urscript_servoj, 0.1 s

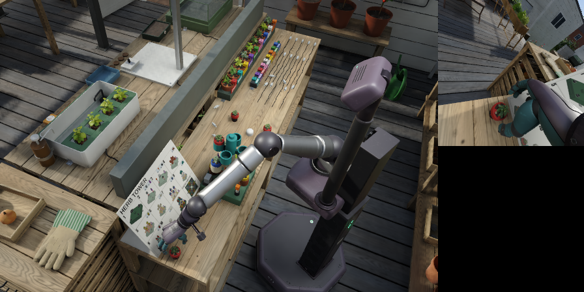R joints -69 66 13 56 -24 23 15, 237 712 96, 0 0 -100, 26 96 0, 69, tips 15 5 124, 24 88 126, 6 88 125, -10 41 66, -22 39 60. Torso joints 704. Base. Camera -344 1018 1461, 48 -44 -75, -65 -76 3
servoj([-1.2029, 1.1457, 0.2231, 0.9808, -0.4142, 0.3976, 0.2540])
rq_move(73)
set_thumb([0.015, 0.005, 0.124])
set_index([0.024, 0.088, 0.126])
set_middle([0.006, 0.088, 0.125])
set_ring([-0.010, 0.041, 0.066])
set_little([-0.022, 0.039, 0.060])
set_torso([0.704])
set_base([0.000, 0.000, 0.0000])

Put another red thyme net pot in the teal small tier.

servoj([-1.2043, 1.1658, 0.2181, 0.9751, -0.4161, 0.3823, 0.2557])
rq_move(96)
set_thumb([0.015, 0.010, 0.124])
set_index([0.024, 0.083, 0.125])
set_middle([0.006, 0.083, 0.125])
set_little([-0.021, 0.039, 0.060])
